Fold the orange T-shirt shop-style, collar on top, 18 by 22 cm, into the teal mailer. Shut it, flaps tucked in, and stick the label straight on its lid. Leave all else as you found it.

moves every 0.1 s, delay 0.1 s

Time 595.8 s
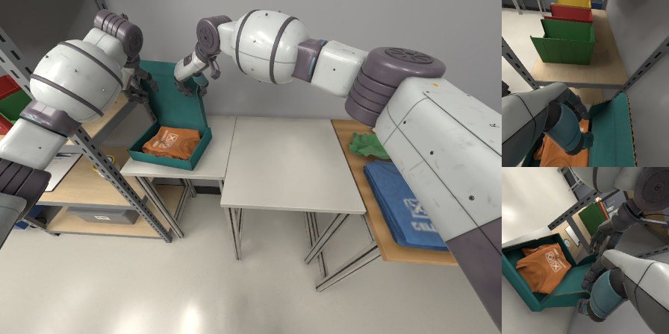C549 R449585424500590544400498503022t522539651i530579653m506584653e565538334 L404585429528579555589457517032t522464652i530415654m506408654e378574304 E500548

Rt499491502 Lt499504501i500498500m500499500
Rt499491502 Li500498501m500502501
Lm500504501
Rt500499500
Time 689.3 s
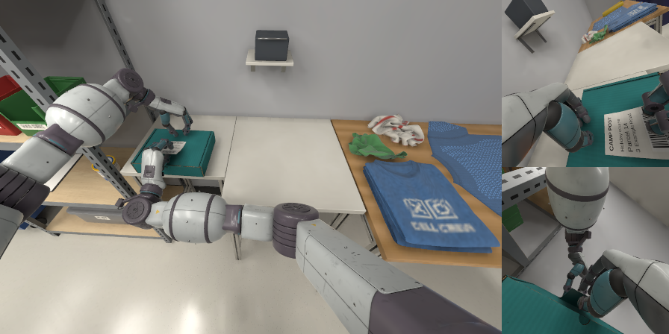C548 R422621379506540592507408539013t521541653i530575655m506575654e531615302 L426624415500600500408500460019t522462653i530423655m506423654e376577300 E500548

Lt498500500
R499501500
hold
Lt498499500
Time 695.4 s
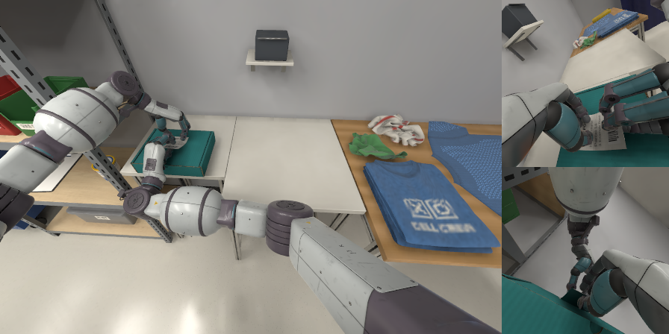C548 R422622387510540591509408539013t521541653i530575655m506575654e527613302 L425624406500600500405500468017t521461653i530423655m506423654e370579294 E500548

L500505500
L500506500
Rt500501500 Li500499500
hold
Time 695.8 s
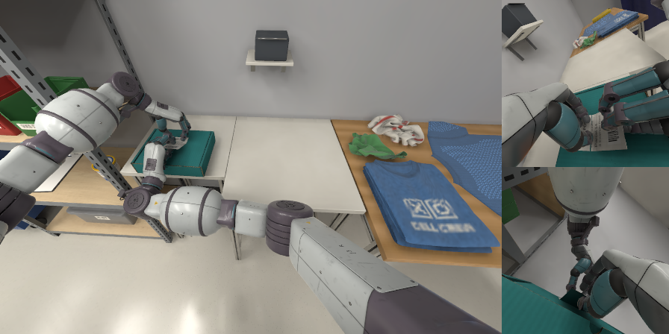C548 R422622387510540591509408539014t521540653i530575655m506575654e527613302 L426624406500600500405500468018t521462653i530424654m506423654e371579295 E500548

R500500500499500500500
R500500500498500500500
R500500501497500500500
R500500501496500501500
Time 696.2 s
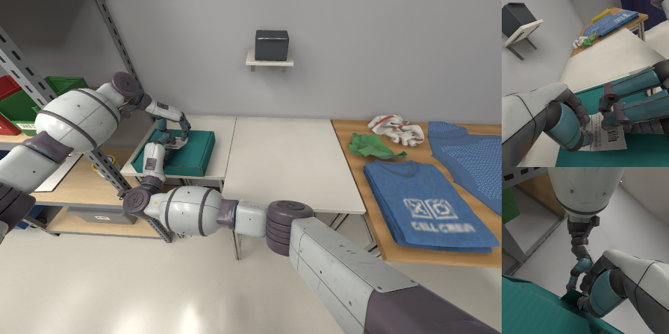C548 R422622387510541590509409541013t521541653i530575655m506575654e527613302 L426624406500600500405500468018t521461653i530423654m506423654e371579295 E500548

R500500501494500501500 Li500498501
R500500502493500501500t500499500i500501500m500501500
R500499502492500500500e503495505
R500500502492499500500e503492508
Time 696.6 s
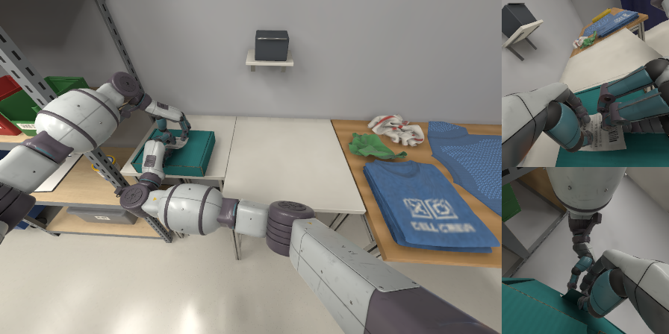C548 R422622387510549587510413548014t521541653i530575655m506575654e527614302 L426624406500600500405500468018t521461653i530424655m506423654e371579295 E500548

R500499503491500501500e502491509 Lt501500500
R500500503491500501500e501491508
R499499502490500501500e501491508
R500500502490500501500e501490508
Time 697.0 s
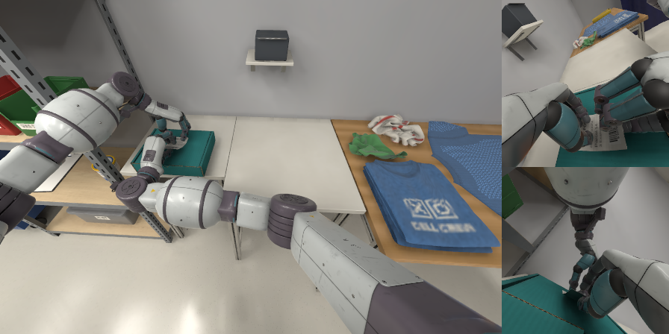C548 R422622387509559580510420558015t521540653i530575655m506576654e528610305 L426624406500600500405500468018t521461653i530424655m506423654e371579295 E500548

R500500502491500501500e501490508 Li500497500
R500500502491500500500e501490507
R500500502492500500500e501490507
R500499502493500501500m500501500e501490508 Li500497501
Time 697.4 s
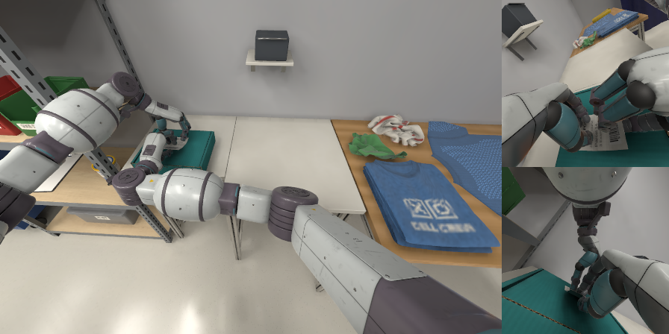C548 R422622388508569572511428568015t521540653i530575655m506576654e529606308 L425624406500600500405500468018t521461653i530423654m506423654e371579295 E500548

R500500502494500501500e501490508
R500500502495500500500t500499500i500501500m500501500e501490507 Li500498501
R500500502496500500500e500489507 Lt501500501
R500501500496500500500t500498500i500502500m500501500e501490507
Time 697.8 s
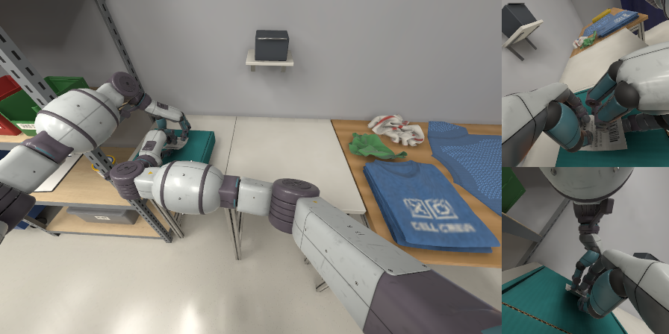C548 R422622388508574566512433574016t521540653i530576655m506577654e529602312 L426624406500600500405500468018t521461653i530423654m506423654e371579295 E500548

R500500500497500500500e501490507
R500499500497500500500i500502500m500502500e501491506
R500500500497500500500t500499500e500494504
R500500500t500499500
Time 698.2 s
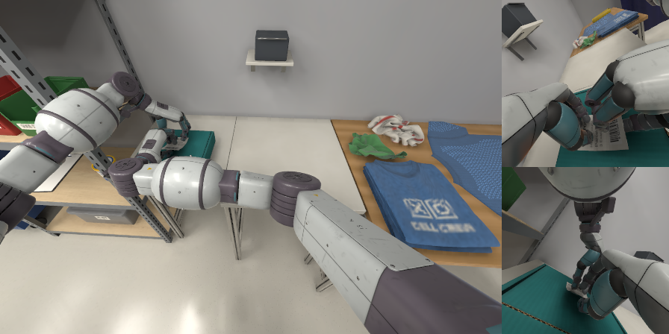C548 R422622388508577563512436576019t521538653i530578655m506578654e529598314 L425624406500600500405500468017t522461654i530422655m506423654e371579295 E500548

R500500500498500500500
R500499499498500500500t500498500i499501500m500501500 Lt500501500
R499500499498500500500e500496502
R499500499498500500500i500502500m500502500e500493504 Li500499501
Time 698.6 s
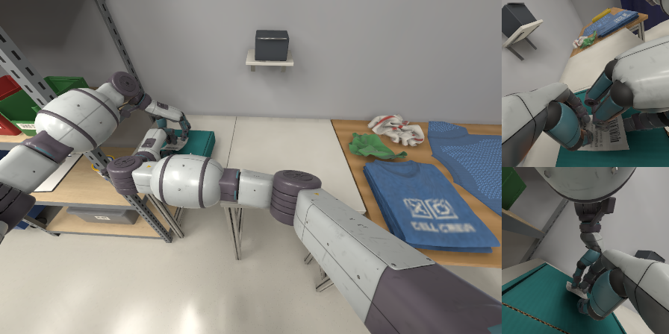C548 R422622387508579561512439578022t521537653i530579655m506579655e529597315 L425624406500600500405500468018t521461654i530422655m506423654e371579295 E500548

R500500500e500494504
R500500500498500500500t500499500e501498502 Lt500501499
R500501500i500501500m500501500e500499500
hold
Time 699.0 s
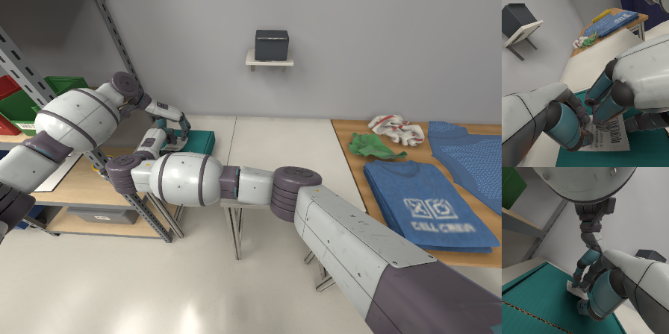C548 R422622386507580559512440579025t521536653i530581655m506581655e529595316 L426624406500600500405500468018t521462653i530424655m506423654e371579295 E500548

Li501497500
hold
hold
Lt500499501
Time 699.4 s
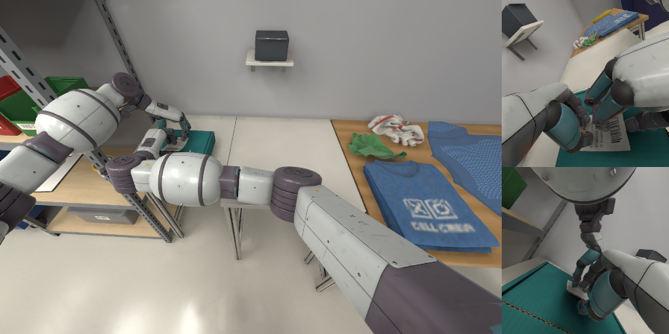C548 R422622386508580559512440579025t521535653i530581655m506581655e529595316 L426625406501600500405501468018t521462653i530423654m506423654e371579295 E500548

hold
R500500499 Li500498501
R500501497
R499501495501499500500
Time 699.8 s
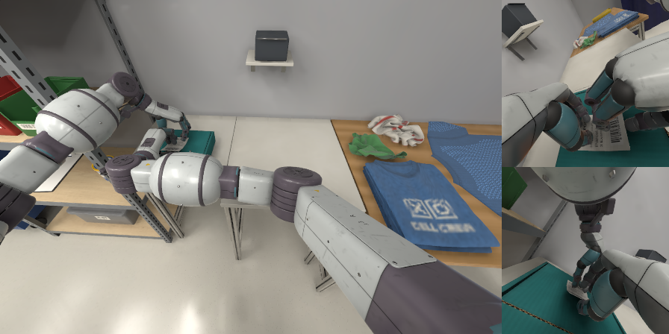C548 R422622386507580559512440579026t521535653i530581655m506581655e529595316 L426625406500600500405500468018t521461653i530422655m506423654e371579295 E500548

R499501492502499500500
R499501489502498500500t501500500i500499500m500499500
R498502487502498499500t501501500 Li499499501
R498502487502498499500t501503500i500498500 Lt500501500
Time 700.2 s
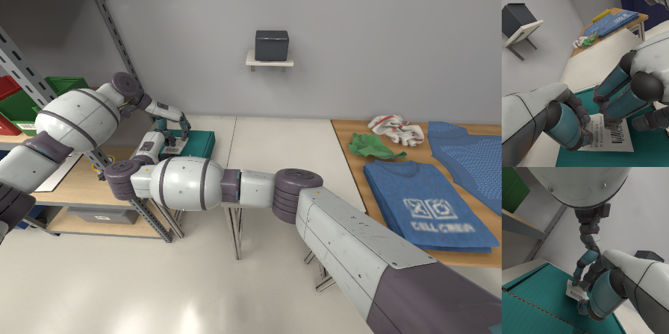C548 R422622382506579561510438578025t521535653i530581655m506581655e531597315 L426624406500600500405500468018t521461653i530422655m506423654e371579295 E500548

R497502485502498499500t500501500i500499500m500499500e501501500
R498503485503499499500t500502500i500498500m500499500e501501500 Li500498500
R497502485503499499500t500499500i500499500e500502499
R497503486503499499500e500504498
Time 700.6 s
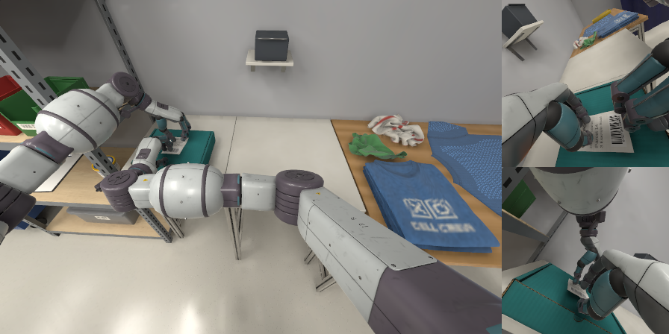C548 R421622376506576565507435576021t522537653i530579655m506580655e531597315 L426624406501600500405501468018t521461653i530423655m506423654e371579295 E500548

R498502486t500501500i500499500m500498500e499503498
R498503486502500500500t500503500i500498500m500499500e498505496
R497504486503500500500t500501500m500499500e497510492
R497506484504500499500e497514490
